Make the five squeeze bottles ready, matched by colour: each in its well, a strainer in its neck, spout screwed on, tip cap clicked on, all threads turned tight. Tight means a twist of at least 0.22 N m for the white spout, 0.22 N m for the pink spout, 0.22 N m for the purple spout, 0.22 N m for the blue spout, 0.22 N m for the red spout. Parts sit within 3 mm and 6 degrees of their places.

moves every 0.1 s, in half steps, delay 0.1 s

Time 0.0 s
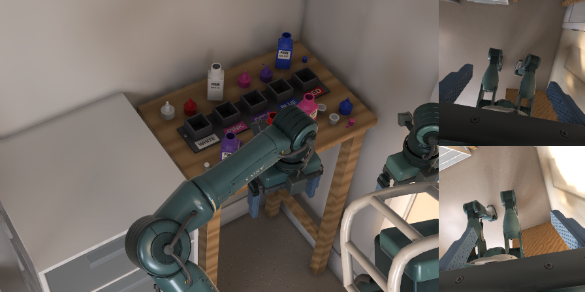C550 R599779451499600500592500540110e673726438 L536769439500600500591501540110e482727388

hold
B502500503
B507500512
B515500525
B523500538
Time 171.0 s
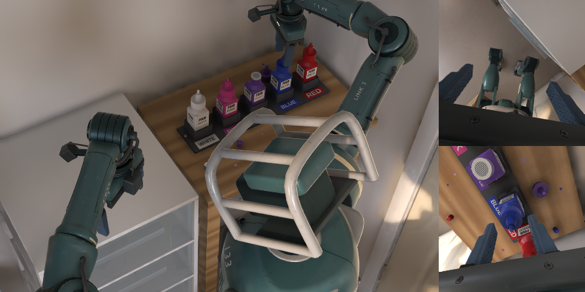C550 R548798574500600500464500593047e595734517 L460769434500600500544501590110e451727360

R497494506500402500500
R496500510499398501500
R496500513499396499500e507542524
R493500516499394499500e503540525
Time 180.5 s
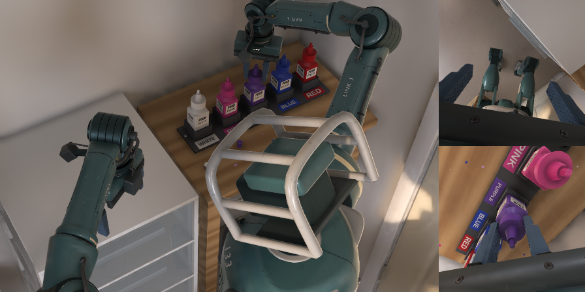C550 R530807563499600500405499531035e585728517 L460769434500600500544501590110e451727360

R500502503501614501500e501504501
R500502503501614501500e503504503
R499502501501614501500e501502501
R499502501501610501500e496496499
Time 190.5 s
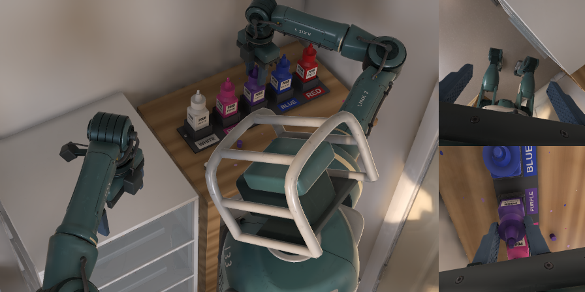C550 R530808563500600500561500421035e597758529 L460769434500600500544501590110e451727360

R500500500500550500500
R500500500500580500500
R500500500501602501500
R500500500501612501500
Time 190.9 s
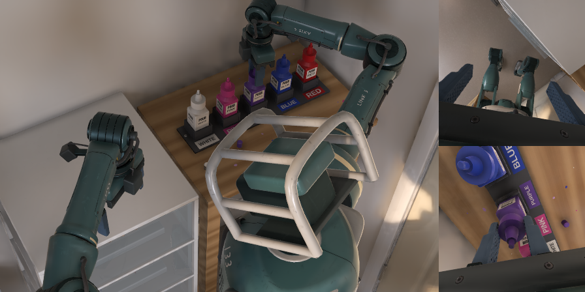C550 R530808563500600500522500402035e597756529 L460769434500600500544501590110e451727360

R499500501501614501500
R499500501501614501500
R499500501501616501500
R499500501503614500500
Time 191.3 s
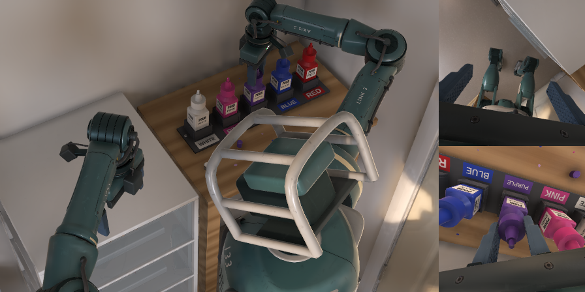C550 R530808563500600500443500418035e596751527 L460769434500600500544501590110e451727360

R499500501503614500500
R499500501503614500500
R499500501501614501500
R499500501503614503500
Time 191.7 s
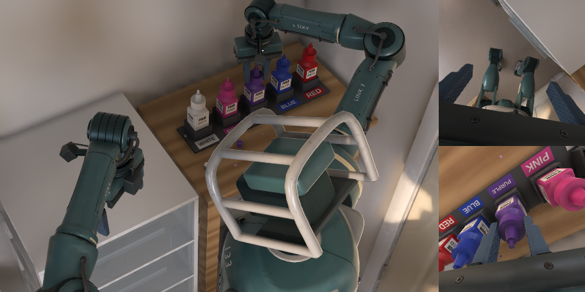C550 R530808563500600500401500488035e594745525 L460769434500600500544501590110e451727360

R499500501504616501500
R499500501503616500500
R499500501501610501500
R499500501501592501500
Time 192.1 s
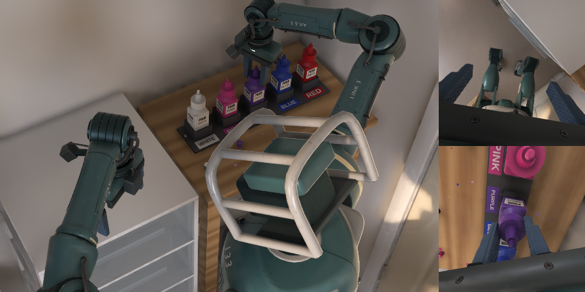C550 R530808563500600500424501565035e591737522 L460769434500600500544501590110e451727360

R499500501503568503500
R499500501501538501500
hold
hold
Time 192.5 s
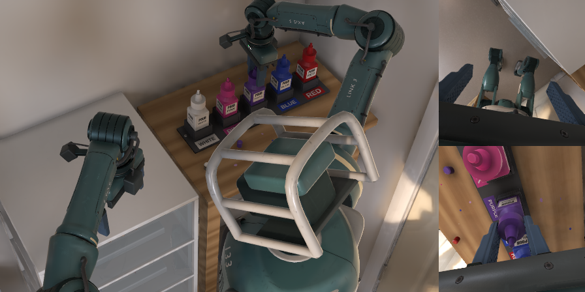C550 R531808563500600500456500590035e588732520 L460769434500600500544501590110e451727360

R500500500500500500500
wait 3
R499500501500500500512
hold
hold
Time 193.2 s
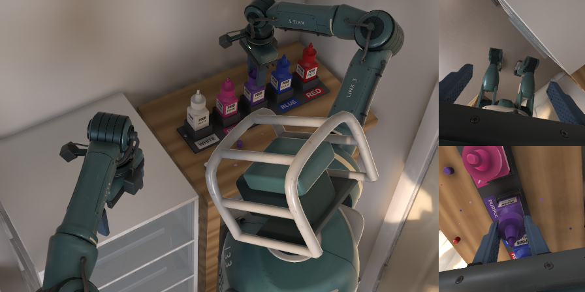C550 R531808563500600500456500590035e588732520 L460769434500600500544501590110e451727360

hold
hold
R499488499500502500500
R499472499
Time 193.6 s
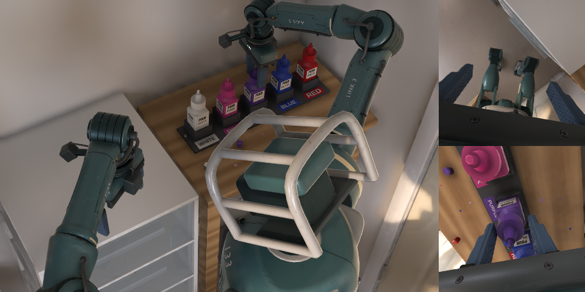C550 R530808563500600500456500590047e587732520 L460769434500600500544501590110e451727360

R499444499501494501500
R499424499500482500500
R504426496500466500500
R510446490499452499479
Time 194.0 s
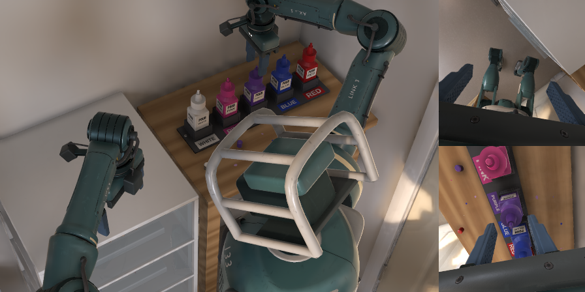C550 R530795563500600501449500586047e588730517 L460769434500600500544501590110e451727360

R524480478497444500500
R538508464499442499500
R552536453500442500500
R559556446500440500500
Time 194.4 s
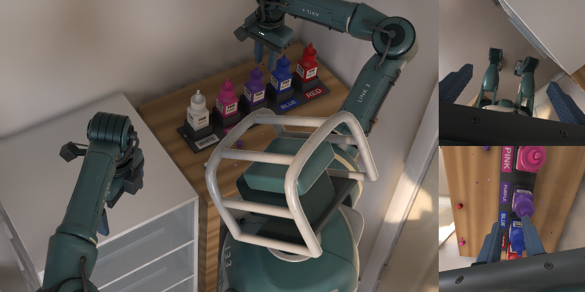C550 R536793557500600500419500558026e595732514 L460769434500600499544501590110e451727360

R559572446499440499500
R559578446499440499500
R559578446499442499500
R560578444499442499500
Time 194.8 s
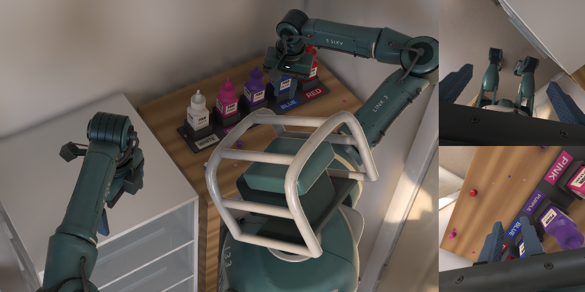C550 R549808546500600500402500518026e610739507 L460769434500600500544500590110e451727360

R559576446499442499500
R555572450500446500500
R541554461500458500500
R527534476499474499500
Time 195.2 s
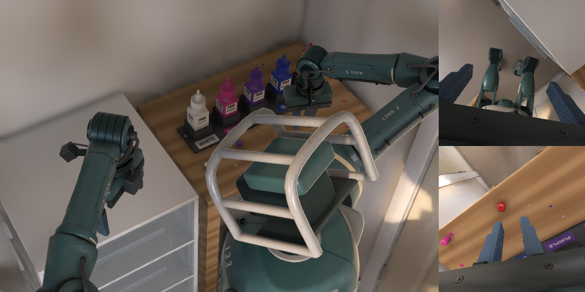C550 R561824535499600500402500478026e619742497 L460769434500600500544500590110e451727360

R514518489499486499500
hold
hold
hold
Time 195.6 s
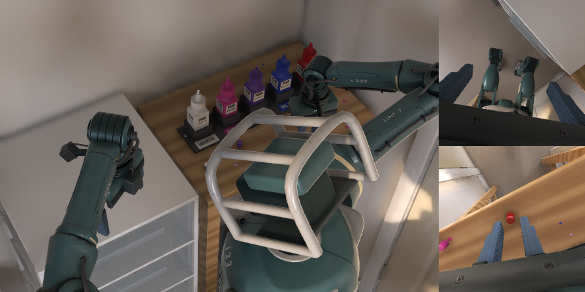C550 R563827533500600500405500469026e621743494 L460769434500600500544501590110e451727360

hold
R501516499
R504530496
R503532497
R501526499
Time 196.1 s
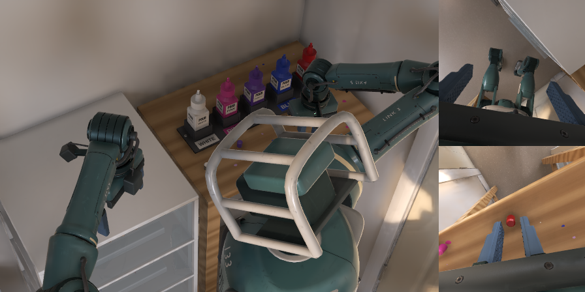C550 R564830532500600500405500469026e620743495 L460769434500600500544501590110e451727360

R500516500
hold
hold
R500498500500500500474
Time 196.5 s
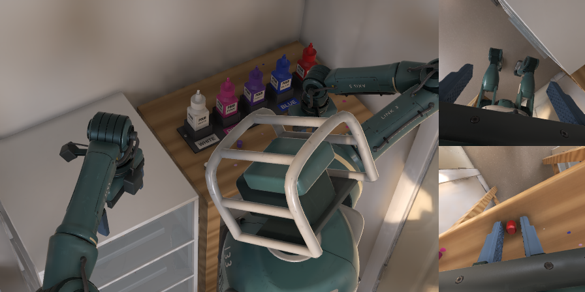C550 R564834532500600500405500469026e620743497 L460769434500600500544501590110e451727360

R500500500
hold
hold
hold
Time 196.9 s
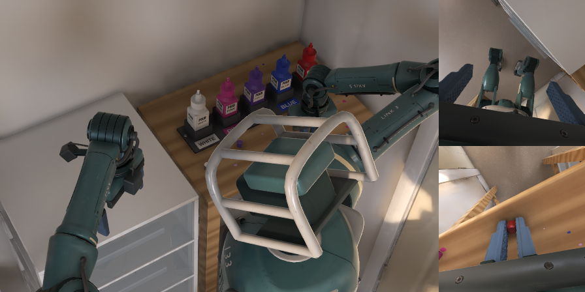C550 R564834532500600500405500469013e620743497 L460769434500600500544501590110e451727360

hold
R500482500
R497460503500496500500
R495430514500478500500
R492408528500456500500e517524491
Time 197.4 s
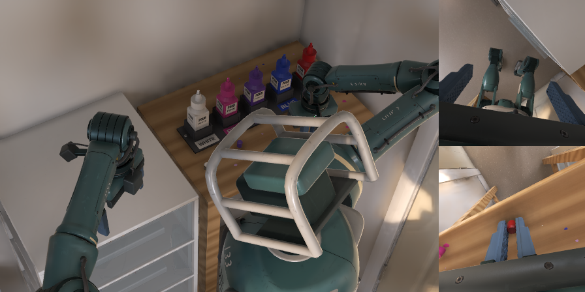C550 R564830532500600500405500468013e620743495 L460769434500600499544501590110e451727360

R491396544499432499500e517546517
R488392558497412500500e503542540
R490394571497400500500e485522553
R492404576499398499500e474510555
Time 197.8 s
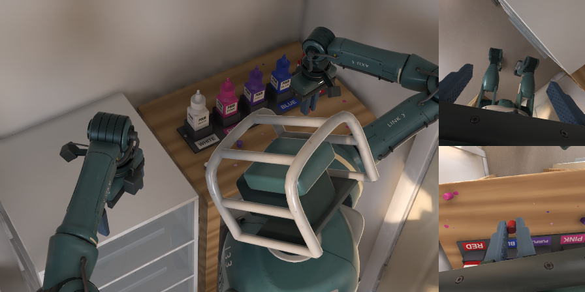C550 R562809541500600500429500429013e623749498 L460769434500600500544501590110e451727360

R500428583499396499500
R504458590499396499500
R511484597500396500500
R517498600500396500500
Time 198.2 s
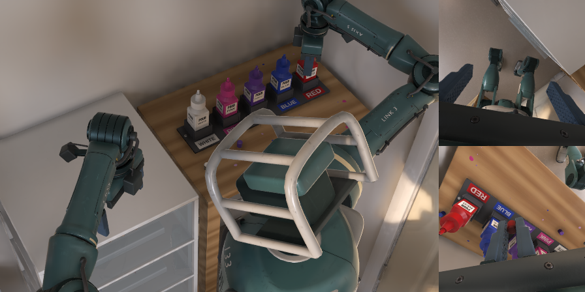C550 R561793558500600499496499400013e616753510 L460769434500600500544500590110e451727360

R520502600500400500500e460502544
R520502597501408499500e452480537
R518502576501430499500e461484529
R513502549501454499500e473502524
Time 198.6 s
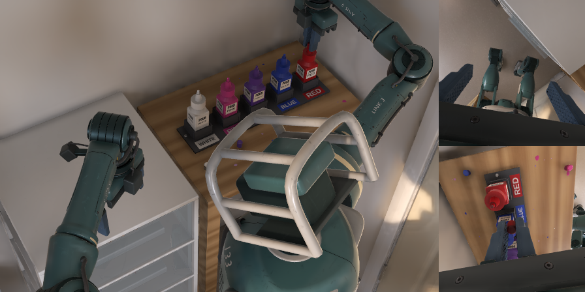C550 R564792579499600499563500423013e607754520 L460769434500600500544500590110e451727360

R506502525501476499500
hold
hold
hold
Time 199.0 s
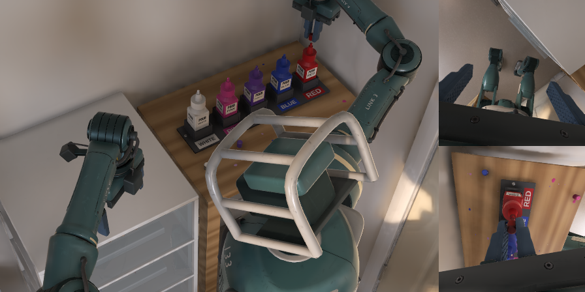C550 R566793586500600500579500438013e604755523 L460769434500600500544501590110e451727360

R503506500
R504512499
R503518500
R500522500
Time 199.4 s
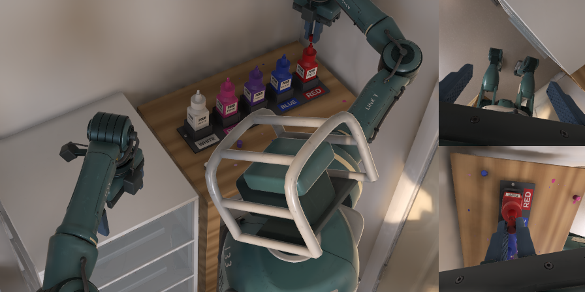C550 R566794585500600500578500438013e604755523 L460769434500600500544501590110e451727360

R500520500
R500514500
R500506500
hold
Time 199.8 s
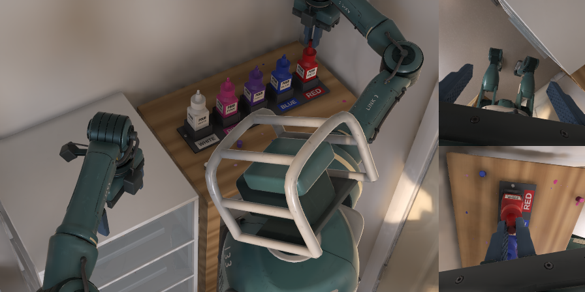C550 R566798586500600500578500438013e605755523 L460769434500600500544501590110e451727360

hold
R500508500
R500516500
R500524500
R501532501
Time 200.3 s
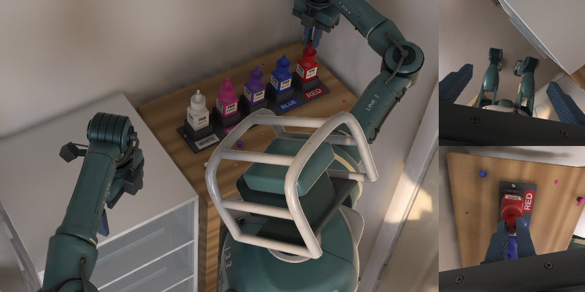C550 R566798585500600501578501438013e605755522 L460769434500600500544500590110e451727360

R501534501
R500532500
hold
hold
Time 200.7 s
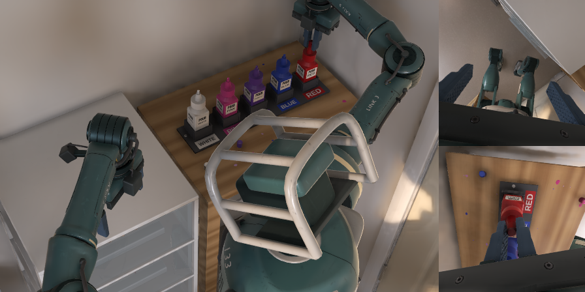C550 R566800585500600501578501438014e606756522 L460769433500600500544500590110e451727360

hold
R501512501
R500504500497500500513
R500502500
R500500500
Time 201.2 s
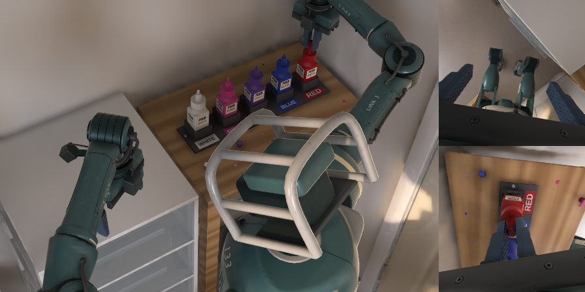C550 R566800585500600500578500438015e606756522 L460769434500600500544500590110e451727360

hold
R500496500
R500484500
R501468501
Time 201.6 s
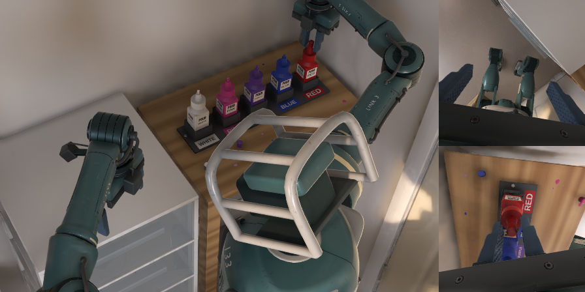C550 R566800585500600500578500438026e606756522 L460769434500600500544501590110e451727360

R501456504503500497500
R502454510504498496500e486480503
R503474523504498496500e480480506
R503504534504498496500e479492513
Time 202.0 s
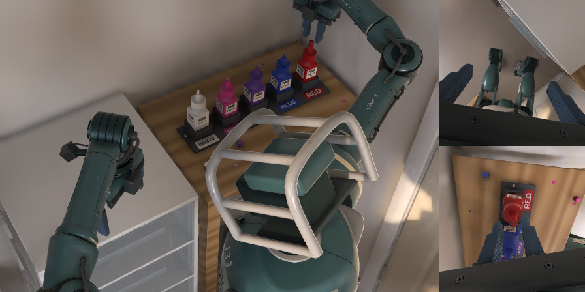C550 R567792586501600502578500438026e604753523 L460769434500600499544501590110e451727360

R503536545506496494500
R505558549507496496500
R505574552507496496500
R506580551
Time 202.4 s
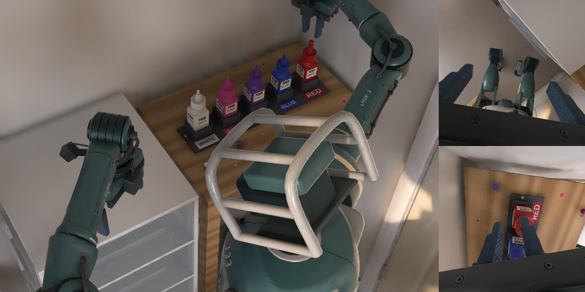C550 R567798595504600505580500440026e599755527 L460769434500600500544501590110e451727360

R506582551504498496500
R505580547506496497500
R505578535
R503572525501498499500
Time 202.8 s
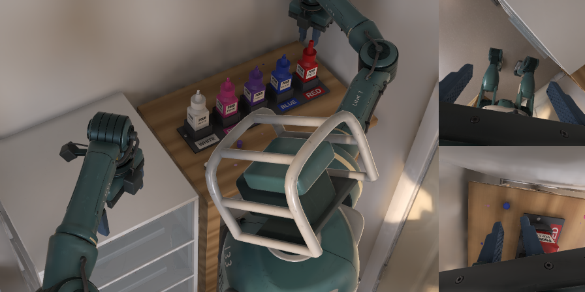C550 R568815606506599509581500441026e595764532 L460769434500600500544501590110e451727360

R502552513501498499500
R500534503
R500514500
hold
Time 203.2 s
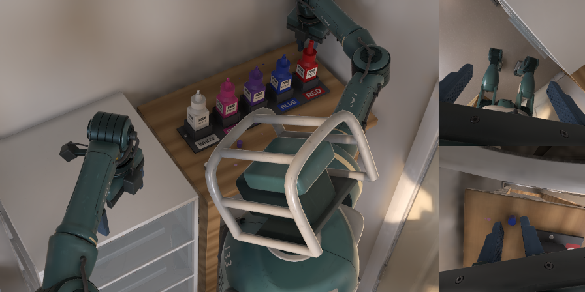C550 R568827609507599510582500443026e593769534 L460769434500600500544501590110e451727360

hold
hold
R499514499
R499530499
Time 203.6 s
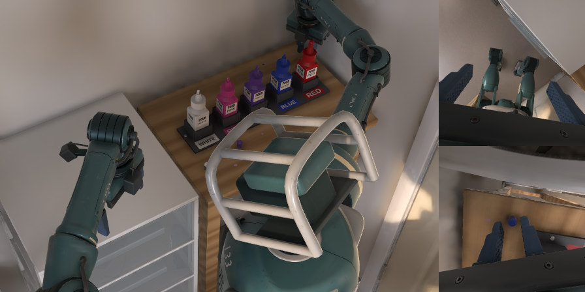C550 R568827609507599510582500443026e593769534 L460769434500600500544501590110e451727360

R500534500
R500526500
R500514500
hold
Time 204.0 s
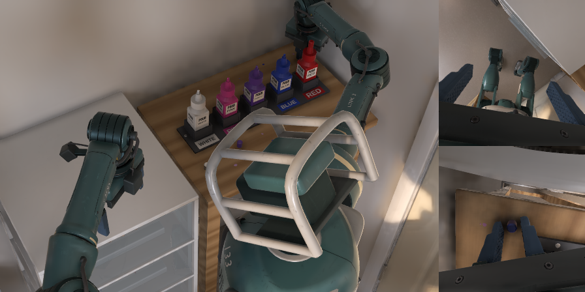C550 R568834609507599510582500443026e593770534 L460769434500600500544501590110e451727360

hold
R500498500500500500474
R500500500
hold
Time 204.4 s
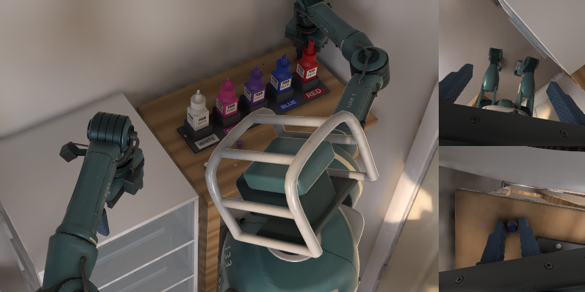C550 R568834609507599510582500443016e593771534 L460769434500600500544501590110e451727360

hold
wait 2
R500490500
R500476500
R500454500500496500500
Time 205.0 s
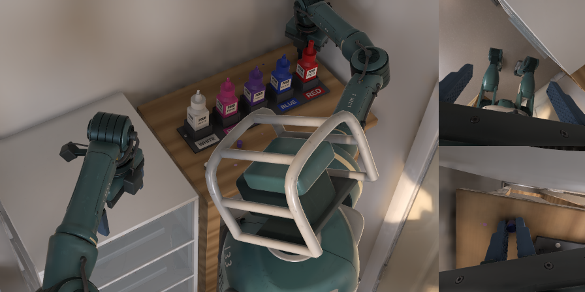C550 R568832609507599510582500443013e593770534 L460769434500600499544501590110e451727360

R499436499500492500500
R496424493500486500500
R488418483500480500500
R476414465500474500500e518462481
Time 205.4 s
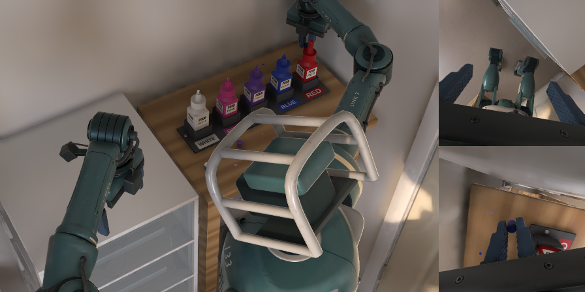C550 R568818608506599511586500449014e593767533 L460769434500600499544501590110e451727360

R465416447499472499500
R458418431499470499500
R452422423499470501500
R451438419499470501500
